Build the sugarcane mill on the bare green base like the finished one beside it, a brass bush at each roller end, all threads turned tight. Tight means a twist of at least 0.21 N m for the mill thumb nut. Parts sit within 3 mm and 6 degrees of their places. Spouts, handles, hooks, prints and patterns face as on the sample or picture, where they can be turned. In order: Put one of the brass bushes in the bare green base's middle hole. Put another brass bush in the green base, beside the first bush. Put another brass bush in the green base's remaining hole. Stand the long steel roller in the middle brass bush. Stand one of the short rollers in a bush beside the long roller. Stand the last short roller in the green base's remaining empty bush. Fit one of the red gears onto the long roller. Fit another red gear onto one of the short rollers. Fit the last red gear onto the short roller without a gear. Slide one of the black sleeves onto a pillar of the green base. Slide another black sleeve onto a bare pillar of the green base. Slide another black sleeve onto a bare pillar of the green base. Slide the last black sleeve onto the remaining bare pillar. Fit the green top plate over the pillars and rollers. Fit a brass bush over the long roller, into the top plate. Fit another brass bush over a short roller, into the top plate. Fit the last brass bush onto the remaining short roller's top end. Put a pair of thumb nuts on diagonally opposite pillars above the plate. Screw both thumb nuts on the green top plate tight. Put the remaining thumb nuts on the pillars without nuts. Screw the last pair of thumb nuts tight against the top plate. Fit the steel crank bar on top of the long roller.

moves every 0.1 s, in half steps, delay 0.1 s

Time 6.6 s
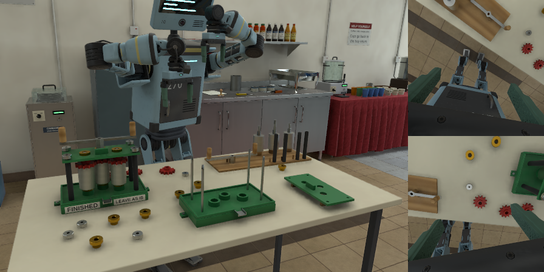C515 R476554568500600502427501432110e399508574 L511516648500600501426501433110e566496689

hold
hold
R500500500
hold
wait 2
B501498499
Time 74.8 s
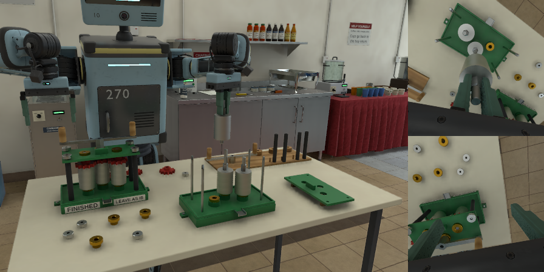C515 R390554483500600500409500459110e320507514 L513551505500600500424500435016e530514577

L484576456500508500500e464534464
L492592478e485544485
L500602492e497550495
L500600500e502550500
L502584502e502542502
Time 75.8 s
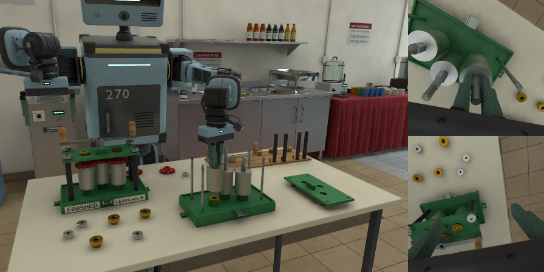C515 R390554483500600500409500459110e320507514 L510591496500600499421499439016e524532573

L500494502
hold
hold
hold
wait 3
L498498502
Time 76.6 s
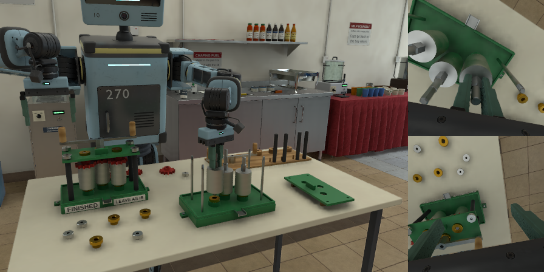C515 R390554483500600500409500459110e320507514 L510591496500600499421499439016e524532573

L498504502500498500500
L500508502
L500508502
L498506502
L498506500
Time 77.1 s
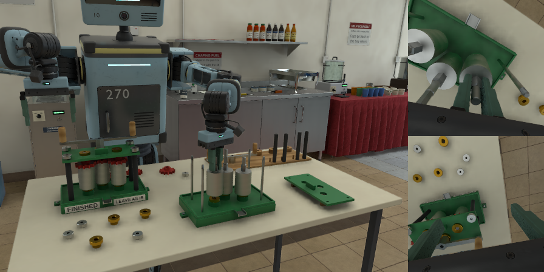C515 R390554483500600500409500459110e320507514 L509594497500600499422499438016e524534573

L500510500
L500512502
L500508502
L500502500
hold
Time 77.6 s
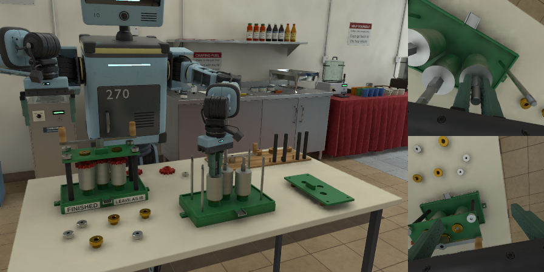C515 R390554483500600500409500459110e320507514 L510598496500600499422499438016e524535573

hold
L498500502500500500512
hold
hold
hold
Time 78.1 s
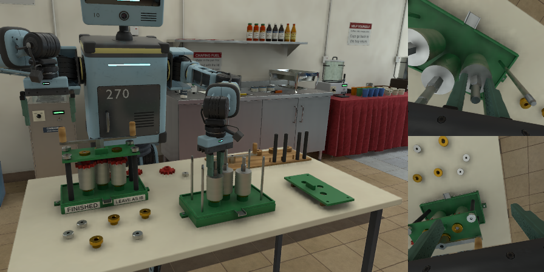C515 R390554483500600500409500459110e320507514 L509597497500600499422499438028e523535573

L502498500
L502480500
L500458500
L498434502
L494422509500498500500
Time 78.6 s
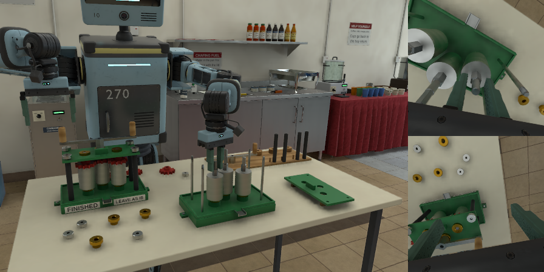C515 R390554483500600500409500459110e320507514 L509589497500600499422499438028e525531573

L479430532502496500500
L461448559504494503500
L447460579504492503500
L442468586505490503516
L437476589505490505500
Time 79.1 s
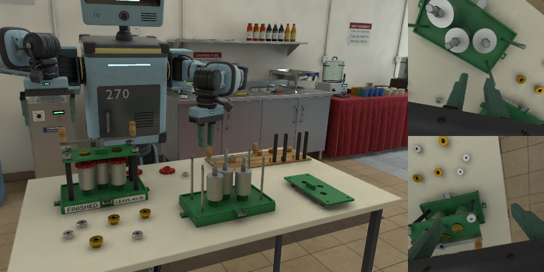C515 R390554483500600500409500459110e320507514 L499575513498600502426500433036e534526581

L433480586505490505500
L429484586505490505500e518492522
L426486583505490505500
L420486580505490505500
L417488575507490506500
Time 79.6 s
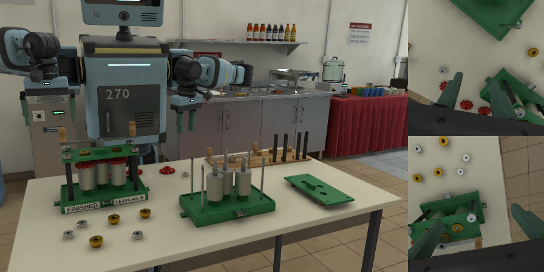C515 R390554483500600500409500459110e320507514 L479571537494600505432500427044e539525587

L413490568505490505500
L408492563505490507500
L405494556505490507500
L402498551505490505500e460496455
L399506545505492505500e449498449
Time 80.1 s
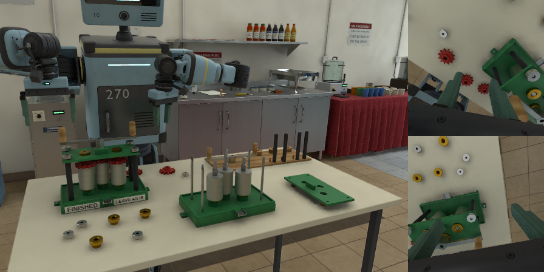C515 R390554483500600500409500459110e320507514 L455569554489599509440500420044e532525579

L398512540505492505500
L397520534503490507500
L398530528503490507500
L403544525503492505500
L408554520503492505500
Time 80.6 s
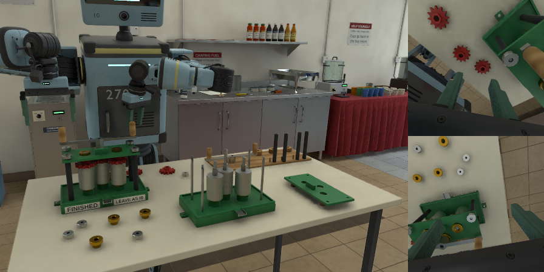C515 R390554483500600500409500459110e320507514 L427576563484598511446501416044e513529565

L417566516501492504500
L426578511501492504500
L441588510501492506500
L454594507501492504500
L466600505501494504500
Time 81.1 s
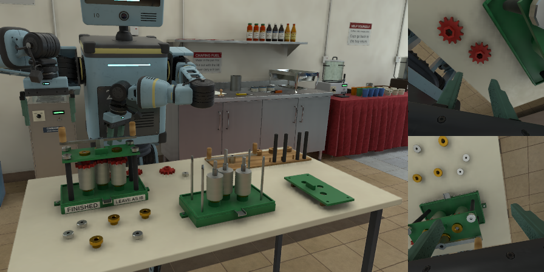C515 R390554483500600500409500459110e320507514 L408598567479597512453501412044e497544561

L477600503501496504500
L487588502502496502500
L494572501500496502500
L498552500
L500536500
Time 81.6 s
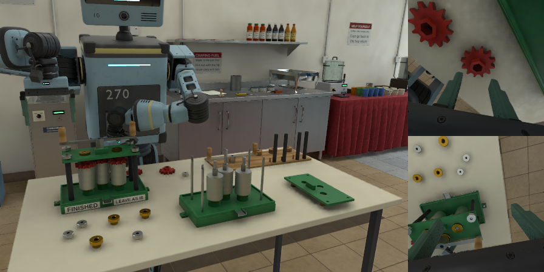C515 R390554483500600500409500459110e320507514 L404620567476596512456500410044e494557564

L502518500
hold
hold
hold
L498512498
L498524498
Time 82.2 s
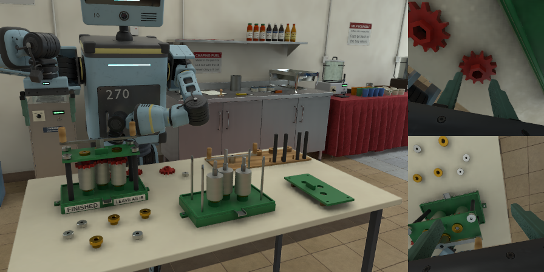C515 R390554483500600500409500459110e320507514 L405622567476596512456500410044e494558565

L498524502502500500500
L500518500
L500510500
L500504500
hold
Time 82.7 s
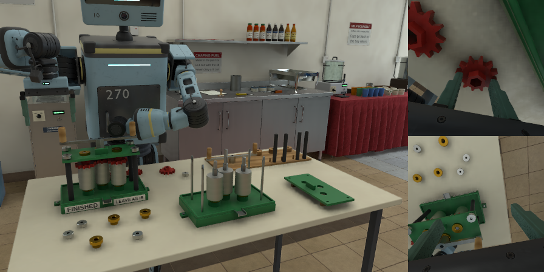C515 R390554483500600500409500459110e320507514 L404627567476596513456501410044e493560566

L500500500500500502460
L500500500500500502460
L500500500500500500460
hold
hold
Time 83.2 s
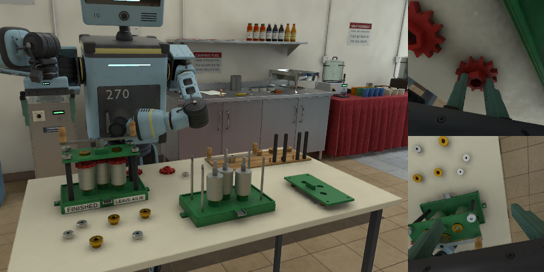C515 R390554483500600500409500459110e320507514 L404627567476596512456501410027e494561566

hold
L500480500
L502458500
L504432499500504500500
L508414500500506500500
L515402499500508500500
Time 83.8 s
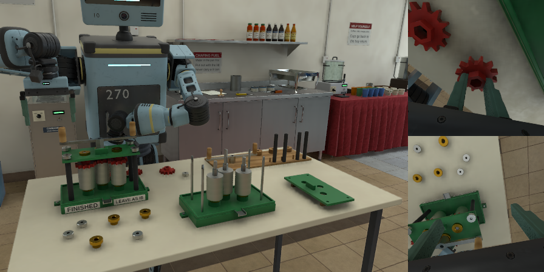C515 R390554483500600500409500459110e319507514 L405616567476596513454500411027e496554563

L525398499500508500500
L537400499500510500500
L545406499500510500500
L556412497500510500500
L566418495500512500500
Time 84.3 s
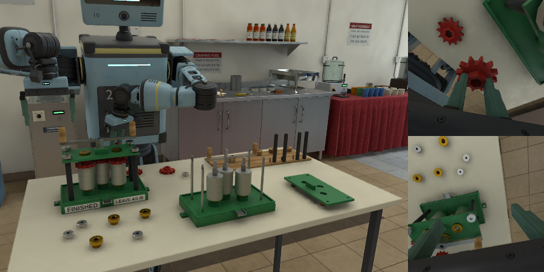C515 R390554483500600500409500459110e319507514 L414590567477596514447500415027e506538563

L575428493502512500500
L581436492502512500500
L588446489500514500500
L595452487500514498500e572468549
L598460481500514498500e568474555
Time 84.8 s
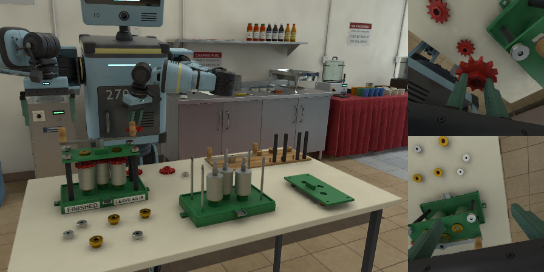C515 R390554483500600500409500459110e319507514 L436572564479596517437500422027e525529573

L599468477500514500500e564482558
L599476473500514500500
L598482469500514500500
L598486461500514500500
L597490456500516498500
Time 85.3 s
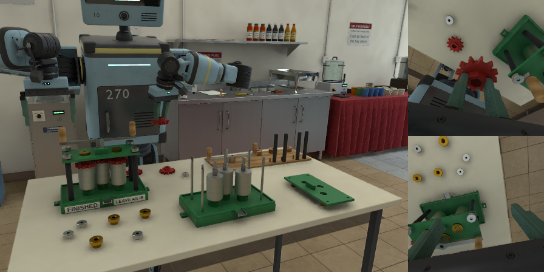C515 R390554483500600500409500459110e320507514 L463565557481596519427499431027e539526588

L594494452500516498500
L591496445500514500500e513490517
L588496438500514500500e507474507
L585496436500514498500e498474498
L580498430498514498500e489472485
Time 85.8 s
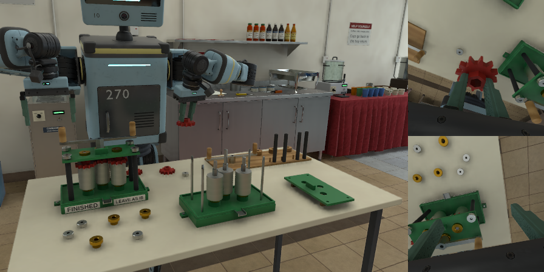C515 R390554483500600500409500459110e319507514 L488563542484596522418499443027e542522591

L576502426498514498500e482472478
L575504423498514500500e476480467
L571506423500514500500e468478459
L569512422500514498500e457482450
L564514425498514498500
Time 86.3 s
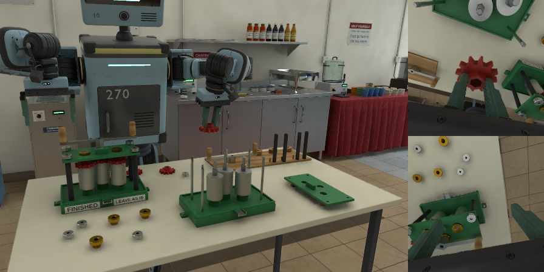C515 R390554483500600500409500459110e320507514 L508565522487596524411499454027e535517582

L551524439498512498500
L535534456498508498500
L519534475
L506530491
L498516498
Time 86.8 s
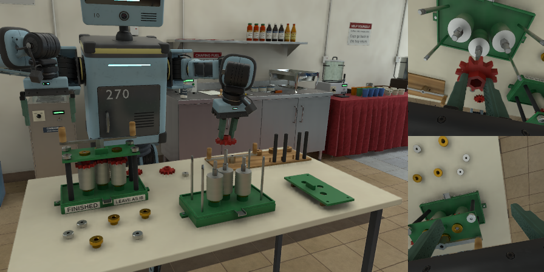C515 R390554483500600500409500459110e320507514 L519572510489597524408499461027e527520574

L498504498
hold
hold
hold
hold
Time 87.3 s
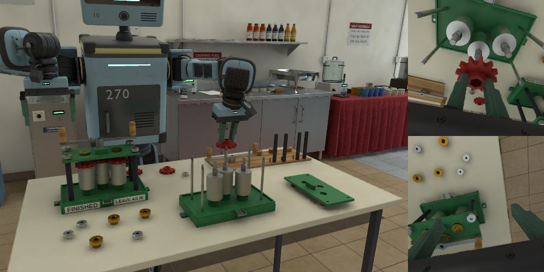C515 R390554483500600500409500459110e320507514 L519573509490597523408500461027e526520574

L500506502500502500500
L500516502502502500500
L500538500
L500554500
L500552500
L502538500
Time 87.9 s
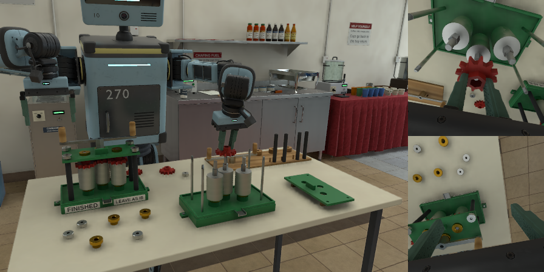C515 R390554483500600500409500459110e320507514 L519583510490596525408500462027e526526573

L500526500
L500518500
L500512500
L500512500
L500514500
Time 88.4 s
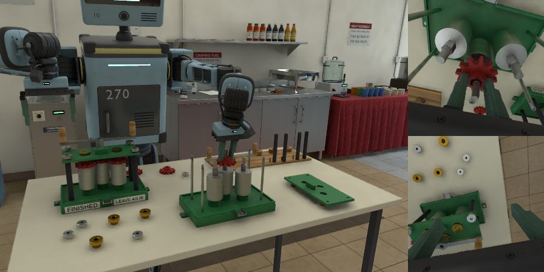C515 R390554483500600500409500459110e320507514 L519589509490596524408500462027e525528573

L500514500
L500512500
L500512500
L500512500
L500510500
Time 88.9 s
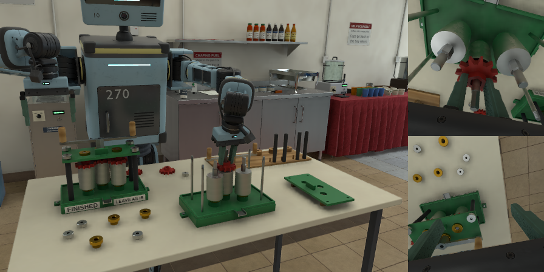C515 R390554483500600500409500459110e320507514 L519593509489596524408500462027e525530573

L500506500
hold
hold
L500504500500500500512
hold
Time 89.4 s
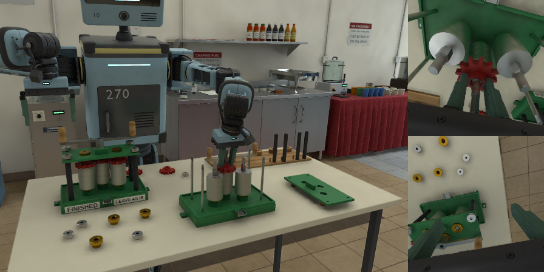C515 R390554483500600500409500459110e320507514 L519594509490596524408500462027e524531573

hold
hold
L500496500
L500480502
L495462505
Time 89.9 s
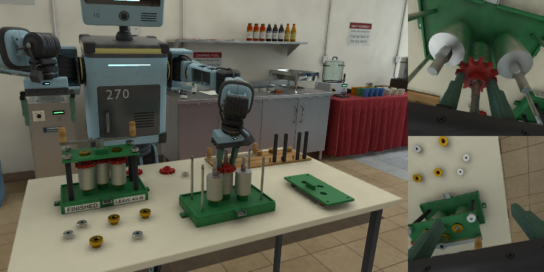C515 R390554483500600500409500459110e320507514 L519593510490596524408500462039e525530573

L481458525500496500500
L464466548500494500500
L450484567500492500500
L441498580500490500505e552494557
L436508583500490500500
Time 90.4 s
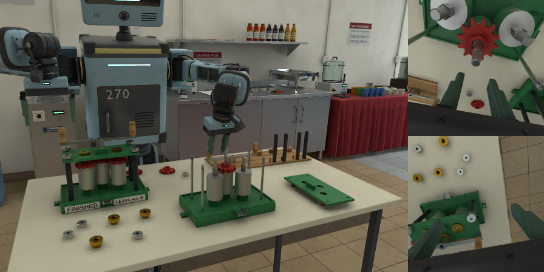C515 R390554483500600500409500459110e320507514 L508586524489597524410500456044e537526585

L434512583500490502500
L436518583502490502500
L436520585502488500500
L436522583500488500500
L436522583500490502500e517508528
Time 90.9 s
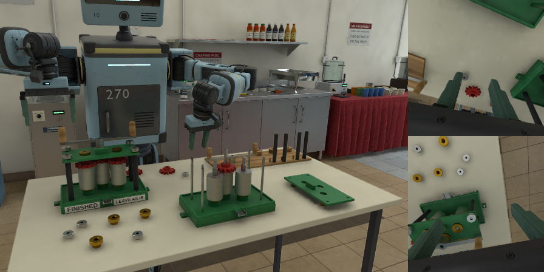C515 R390554483500600500409500459110e320507514 L491591547486597522415500447044e545529596

L436526583502490502500e512510523
L439528579502490500500e507516518
L439532579500490500500e503520513
L439536577500490502500
L441542578502490502500
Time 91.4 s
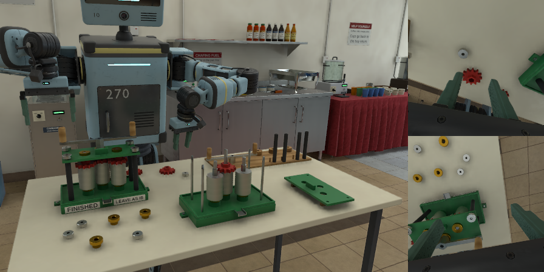C515 R390554483500600500409500459110e320507514 L474599569484596521420500440044e546534601

L445546570500490500500
L450556565500492500500
L456562556500492500500
L469564541500494500500
L481558525500496500500
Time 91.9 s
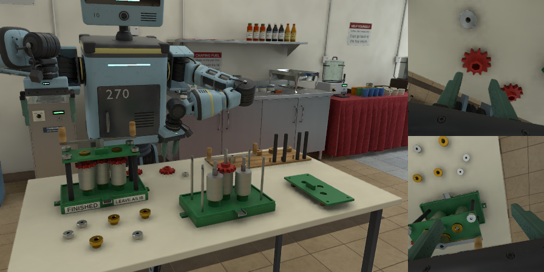C515 R390554483500600500409500459110e320507514 L461614586482596520425500434044e543547600

L492546511e492524500
L497534504500498500500e496512501
L500516500e500506502
hold
hold
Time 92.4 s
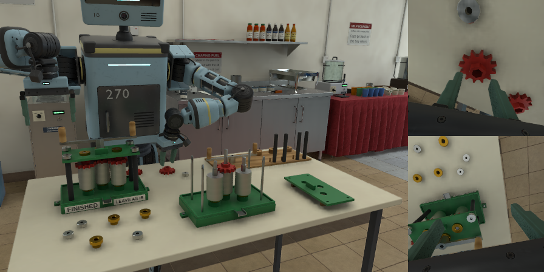C515 R390554483500600500409500459110e320507514 L460622587482596520426500432044e542551600

hold
L500514498
L500526498500500502500
L500526500
L500520500
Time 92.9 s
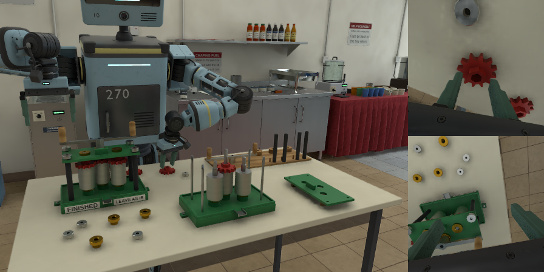C515 R390554483500600500409500459110e320507514 L460625587481596520426499432044e541553601

L500512500
hold
hold
L500500500500500500460
L500500500500500500460
L500500500500500500460
